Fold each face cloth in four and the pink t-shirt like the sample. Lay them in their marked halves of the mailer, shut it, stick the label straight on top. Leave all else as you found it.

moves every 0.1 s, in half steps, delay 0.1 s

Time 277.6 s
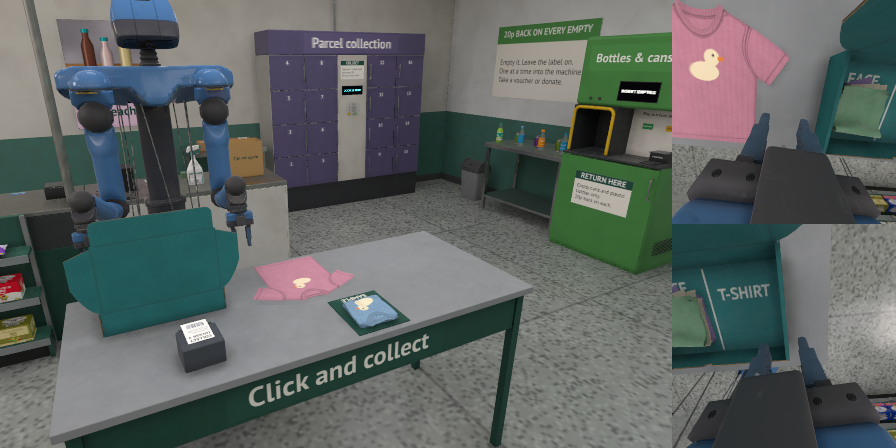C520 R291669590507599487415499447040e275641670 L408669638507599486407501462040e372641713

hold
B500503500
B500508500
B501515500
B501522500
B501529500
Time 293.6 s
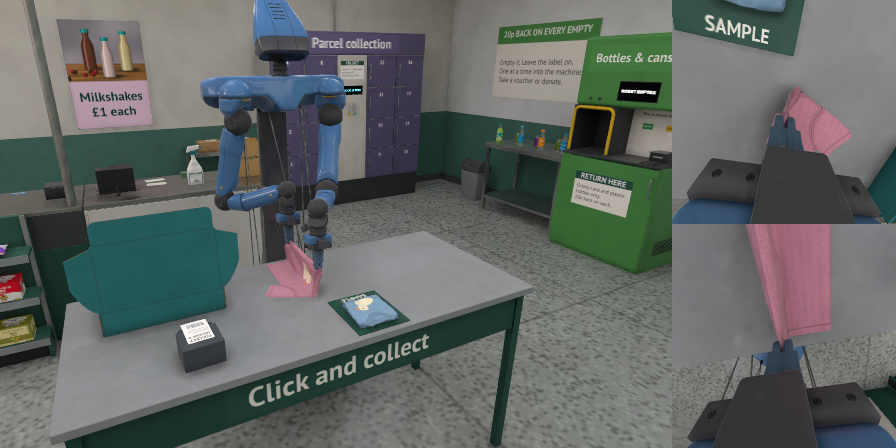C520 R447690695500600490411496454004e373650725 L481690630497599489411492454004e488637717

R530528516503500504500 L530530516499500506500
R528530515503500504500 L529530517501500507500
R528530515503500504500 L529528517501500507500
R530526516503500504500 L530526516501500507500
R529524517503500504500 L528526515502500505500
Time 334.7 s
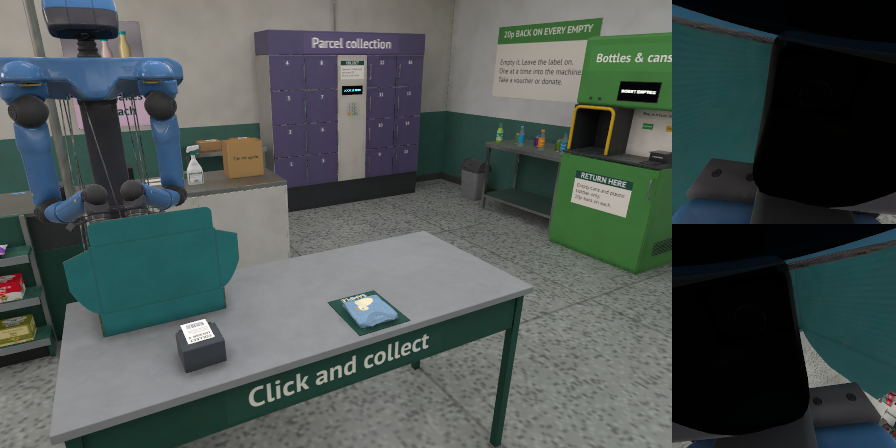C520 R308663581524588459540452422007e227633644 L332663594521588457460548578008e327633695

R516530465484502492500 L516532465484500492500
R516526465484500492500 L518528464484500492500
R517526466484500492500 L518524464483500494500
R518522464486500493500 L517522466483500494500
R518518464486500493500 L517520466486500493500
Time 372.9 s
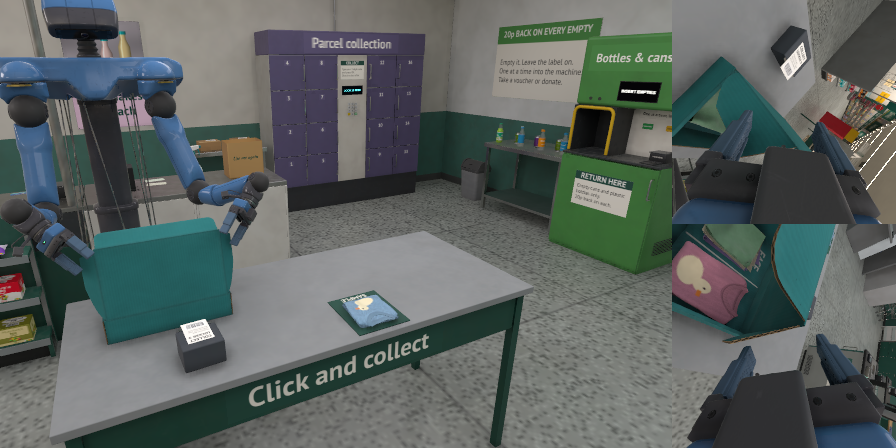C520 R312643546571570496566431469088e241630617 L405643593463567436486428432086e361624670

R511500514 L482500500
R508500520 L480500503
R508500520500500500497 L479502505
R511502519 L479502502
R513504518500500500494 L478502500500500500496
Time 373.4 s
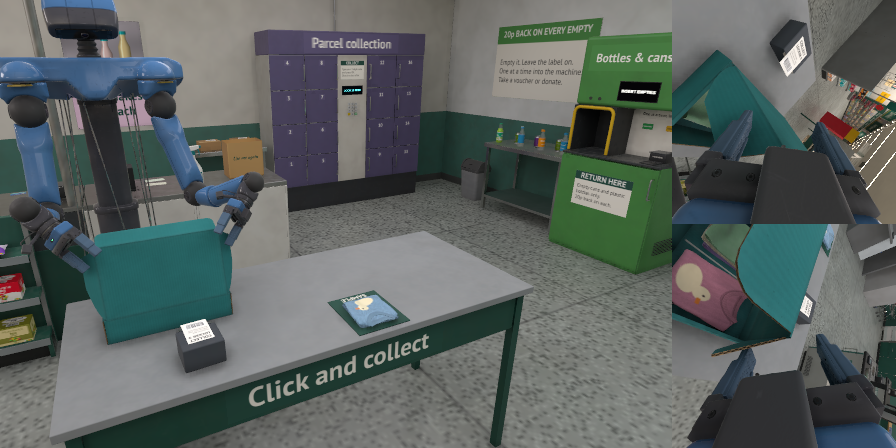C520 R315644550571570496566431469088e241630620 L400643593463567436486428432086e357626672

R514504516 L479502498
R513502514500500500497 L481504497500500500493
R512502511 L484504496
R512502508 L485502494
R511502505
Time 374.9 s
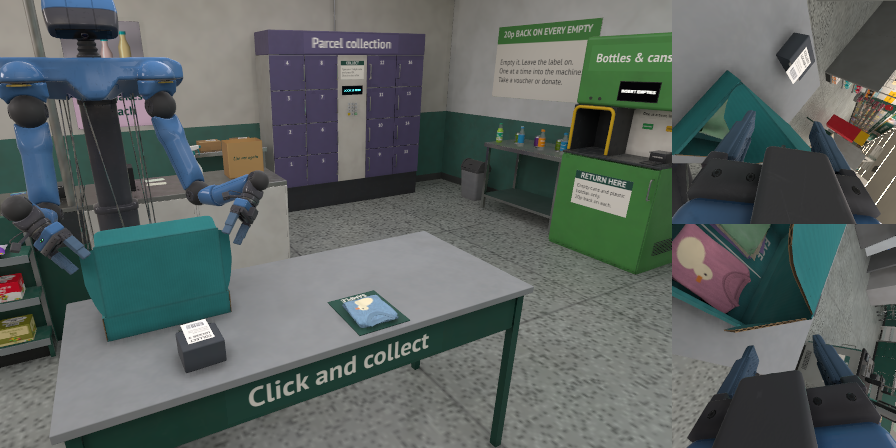C520 R303644547567574490571433478079e238631622 L411644600470571437475430433074e360625673

R442484504473494518500 L529484549500506469497
R449486512473496518497 L517486545500504469494
R460492516475496518500 L504492536500504469500
R472498519475494518497 L494496529501506467500
R480500526472494519500 L489500526501506467500
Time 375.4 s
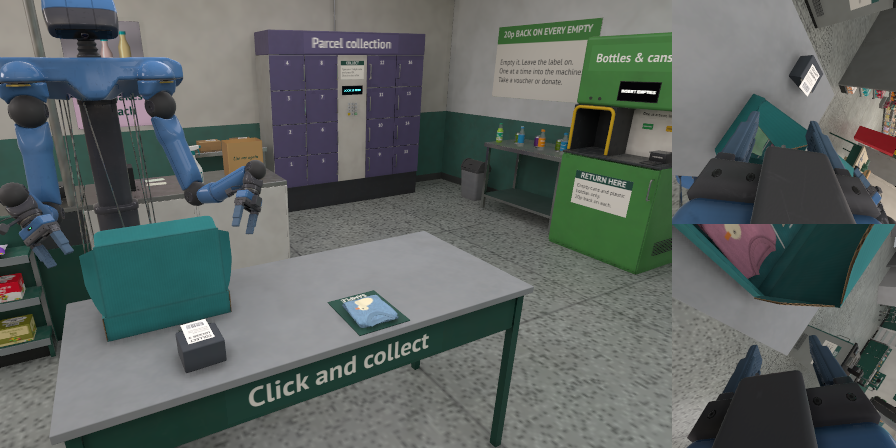C520 R291641550554580473582443498066e235633631 L414641611490578438452442435068e354628678

R485502528472496519500 L484502526500504469495
R487502529475496518500 L484502528499504468500
R488500532475494518495 L484500528499506468500
R491500531473494518500 L482500527500506469500
R494500529473494518500 L482502527500504469495
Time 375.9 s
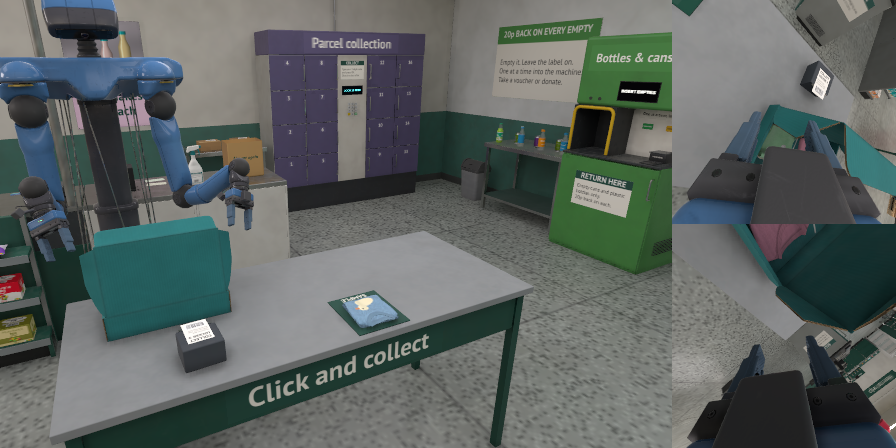C520 R287642558541579455591461515061e228633646 L410642619511577438433459437063e339633685

R497500528473494518500 L482502522500504469500
R500502527474496516496 L481500519499506468500
R504504527475496518500 L478502516499506468500
R509502527475494518500 L477502510499504470500
R509500522480496512500 L479502505500504478500
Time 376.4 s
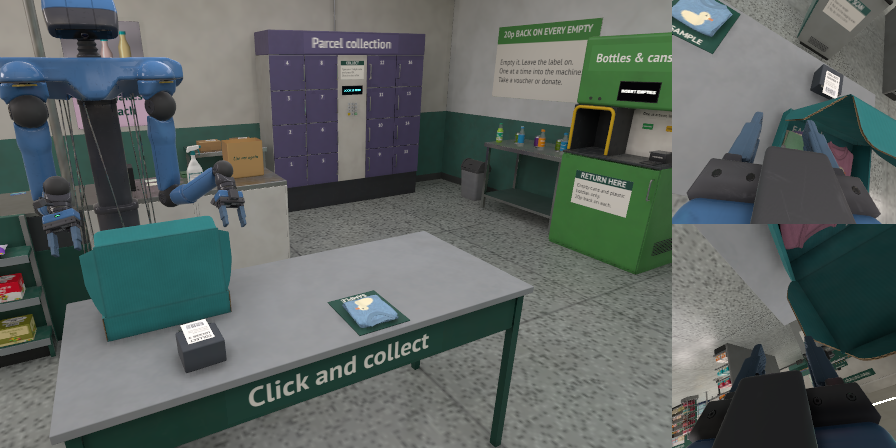C520 R288642566531572437595483527057e218632654 L404642624531571436421481441058e321633694

R506500514486498509500 L485502503499502484497
R505502507493498505500 L493500501500502491500
L498500499
L501500498500500500500
hold
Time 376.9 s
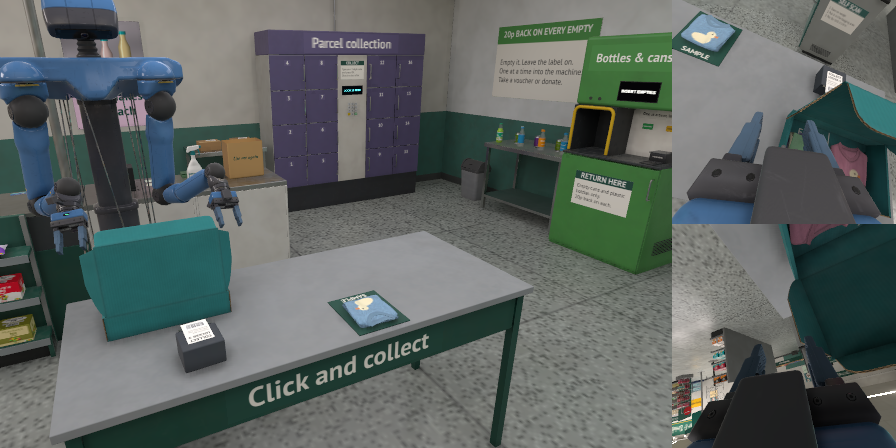C520 R289642568529569433595488529057e215631655 L402642624535568436419488442055e316633696

hold
hold
hold
hold
R499500497 L499500497 B500501500
R497500494 L497500494 B499503500
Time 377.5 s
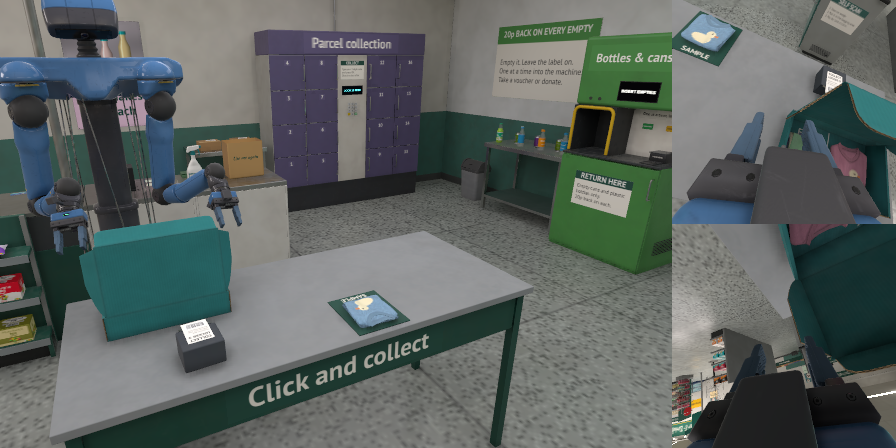C520 R289643568529569433595488529057e215631655 L402642624535568436419488442055e316633697

R493498492 L495500493 B498505500
R493498492 L493500492 B497506500
R492498489 L492500489 B496507500
R489498486 L489500486 B495509500
R487500482 L486500484 B495511500
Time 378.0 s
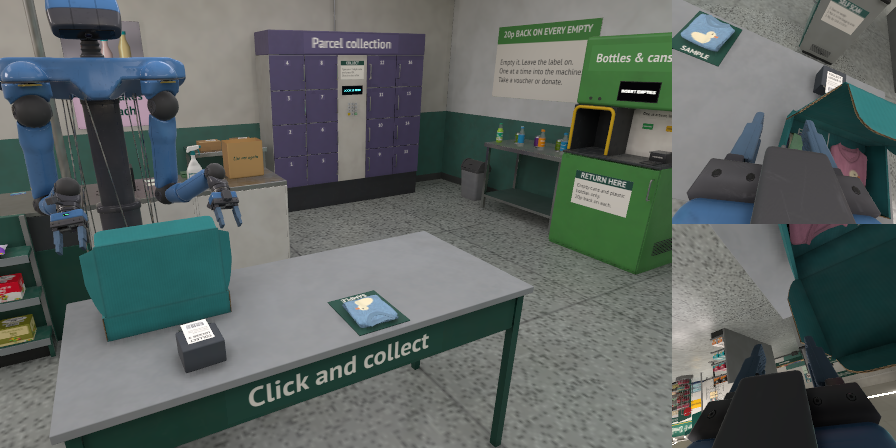C520 R289642567529569433595488529057e218631658 L402643624536568436419488442055e318633699

R485500481 L483500480 B495511500
R484498478 L484500478 B494512500
R483500476 L483500476 B493513500
R481500477 L482498477 B493514500
R480500478 L482498477 B494514500
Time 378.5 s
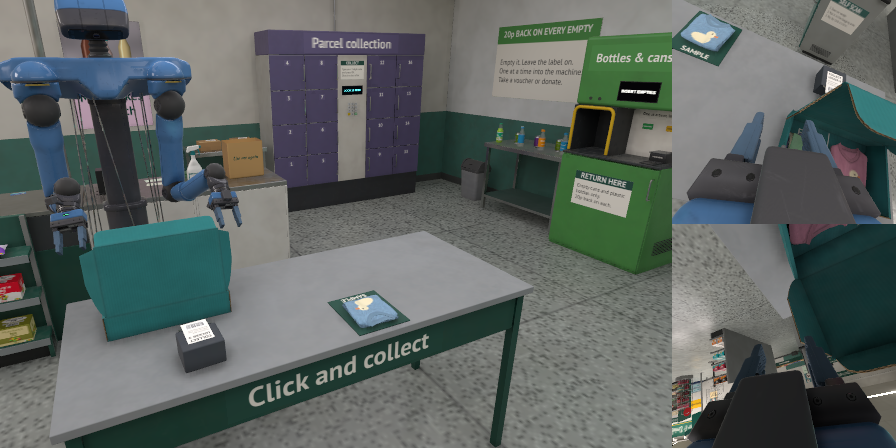C520 R289642567529569433595488529057e227632666 L402643624536568436419488442055e324633708

R481500477 L482500475 B493514500
R482500473 L482500475 B493514500
R482498473 L482500475 B493514500
R482498477 L482498475 B494513500
R483500480 L482500477 B494512500
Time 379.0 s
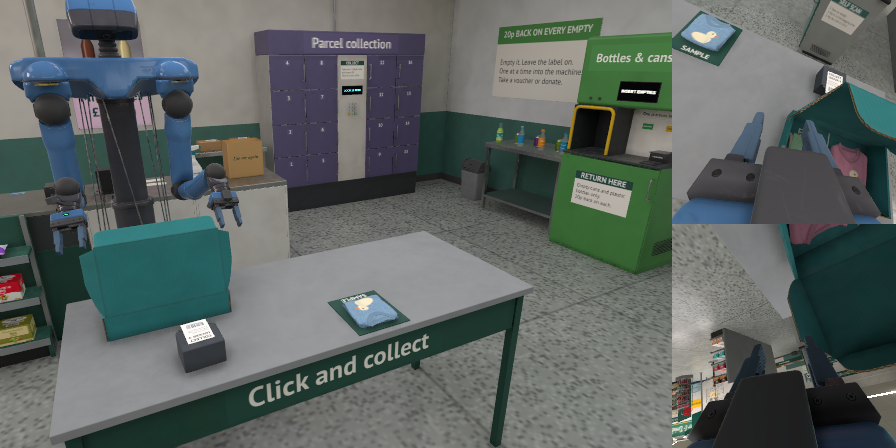C520 R289642568529569433595488529057e236632671 L402643624536568436419488442055e331633716

R484500478 L483500480 B494512500
R486500479 L485498481 B495511500
R486500484 L488498485 B496509500
R489500487 L489500486 B496508500
R490500488 L491500486 B497507500
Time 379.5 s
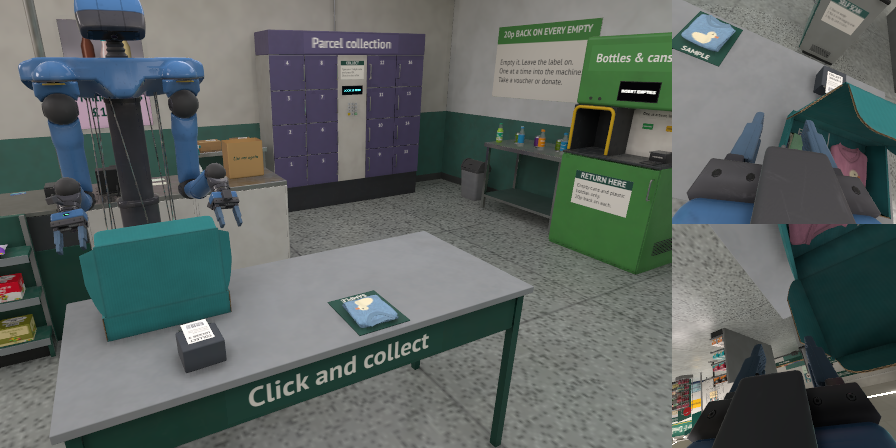C520 R289642568529569433595488529057e242633674 L402642624535568436419488442055e337633720

R493500492 L493500492 B498505500
R496500494 L496500495 B498503500
L497500496
hold
hold
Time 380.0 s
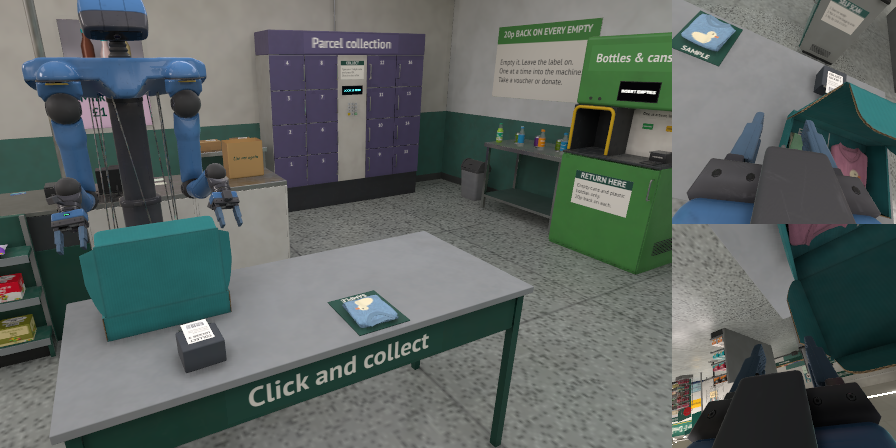C520 R289642568529569433595488529057e243633675 L402643624535568436419488442055e338633721

hold
hold
hold
hold
R521508511489498508497 L478508491500502487500
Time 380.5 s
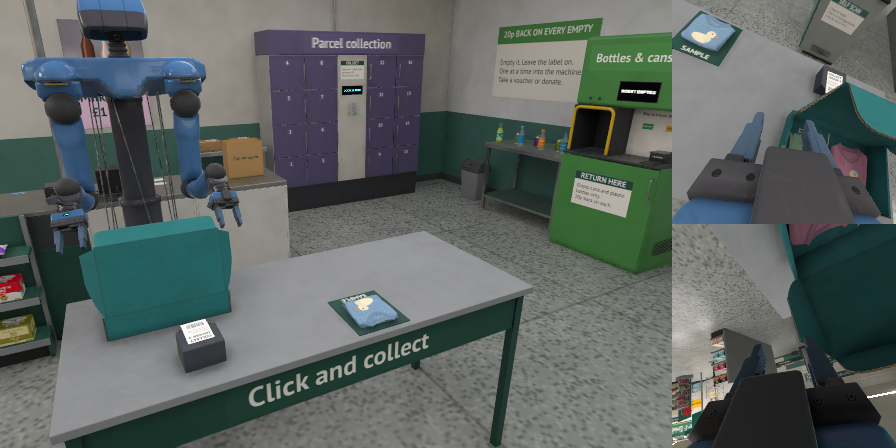C520 R289643568529569433595488529057e243633675 L402643624535568436419488442055e338633721

R540518518479496514495 L461518480499504475497
R536526500484496510500 L478526473498502481500
R522530475495498502495 L508530468
R515528463498500499500 L520530465
R515524467500500500486 L519524467502500501482
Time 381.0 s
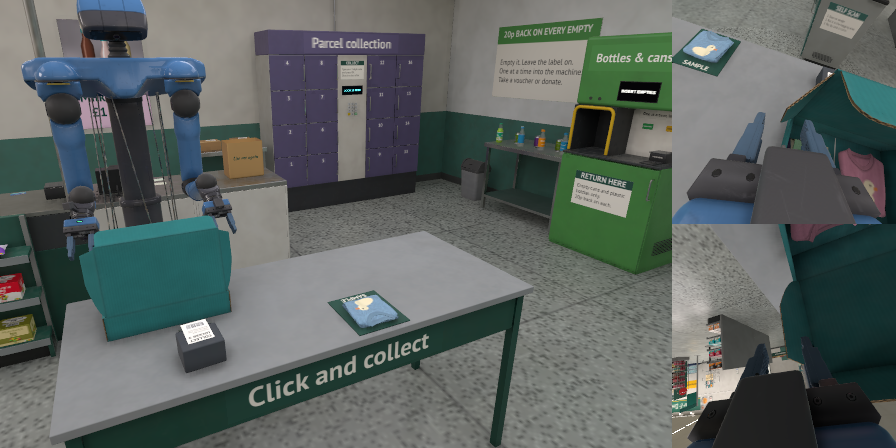C520 R296649566526563427595498532048e241633676 L399649618543563435418497443052e338633724

R518514482500502500500 L501514476
R521504502500504500487 L483504485500496500483
R525498517501506498500 L473498491498494499500
R527498521501508498491 L467496490497492501491
R531500518501508498500 L466498487499490502500
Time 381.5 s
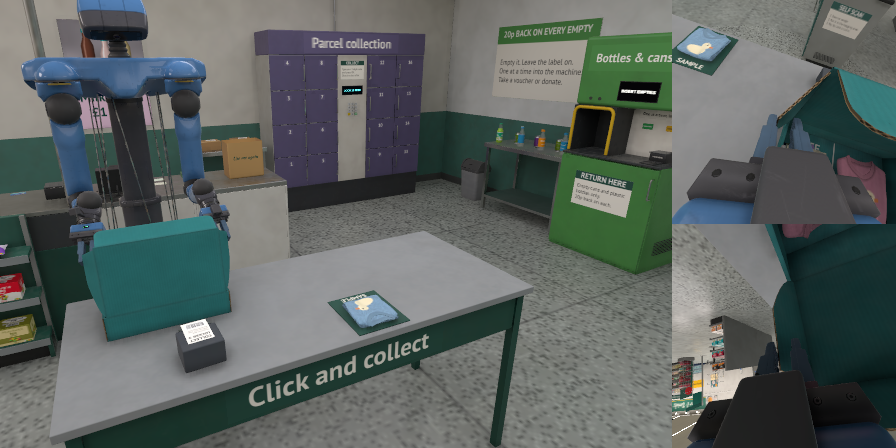C520 R303651565523563426596497527013e243633671 L396651611545563437420497440012e341633721

R533500515501508498496 L469502482499492502496
R530500511499506497500 L473502482499494502500
R525502508498504499500 L478502486500496500500
R515500506 L486500493498498499500
hold
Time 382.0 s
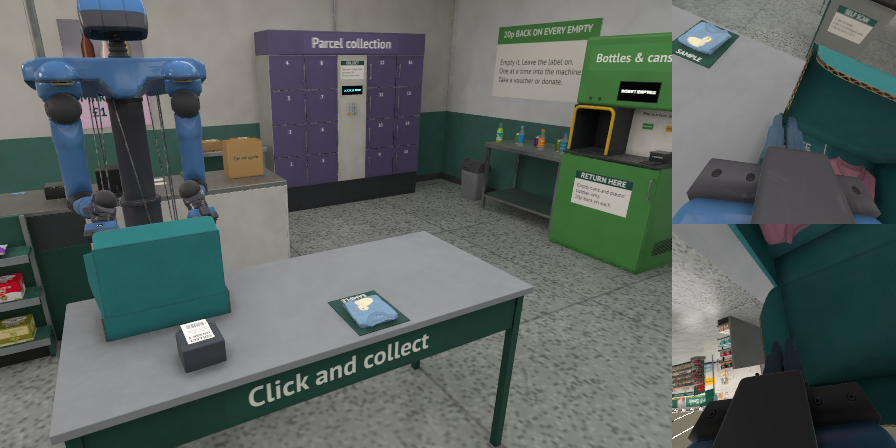C520 R310651568519562424597497522007e244633668 L389652608549563439424496435007e342633719

L499498502
hold
hold
hold
hold
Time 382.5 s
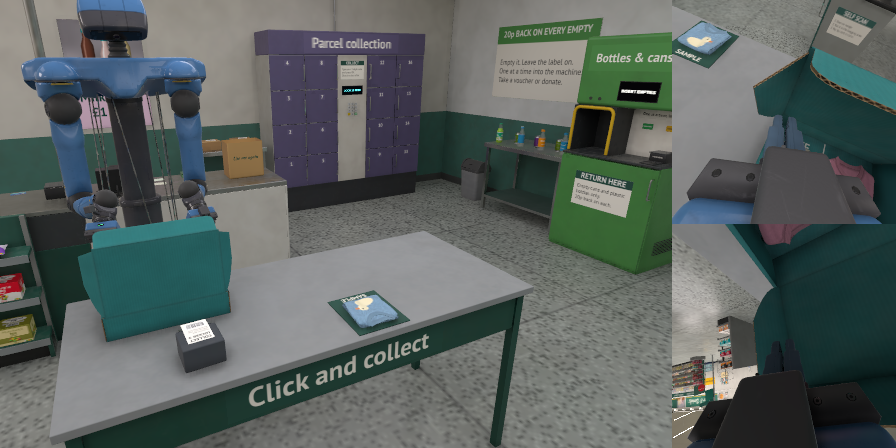C520 R310651568519562424597496522007e244633668 L389651608549562439424496435007e342633719

R491498495502498501540 L508498506502502501540
R482496491504496502540 L517496511502506501540
R477496488505494503540 L526496516503508499540
R473498486505494503540 L528498515503510499540
R476498485505492503540 L526498511503510499540
